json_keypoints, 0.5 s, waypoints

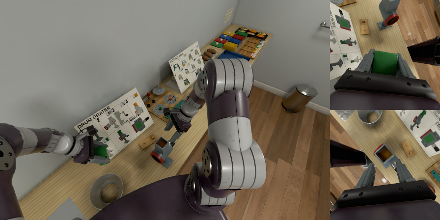R 337 -192 306, 0 48 -88, 100 -3 -2, 56. L 346 107 325, -4 -52 -85, -100 3 3, 56. Base. Camera 12 -30 933, 58 -24 -78, -38 -92 0
{"right": {"points": [336.8, -248.7, 411.2, 298.6, -190.4, 306.4, 374.8, -192.9, 305.0]}, "left": {"points": [351.1, 170.3, 427.3, 308.2, 108.7, 326.3, 384.2, 106.2, 324.2]}, "base": [0.0, 0.0, 0.000]}

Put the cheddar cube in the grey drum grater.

{"right": {"points": [306.5, -272.7, 427.4, 298.0, -209.3, 318.9, 364.3, -247.1, 318.5]}, "left": {"points": [397.0, 58.7, 425.7, 329.5, 13.0, 330.4, 391.5, -24.6, 332.2]}, "base": [0.1, 0.1, -0.001]}
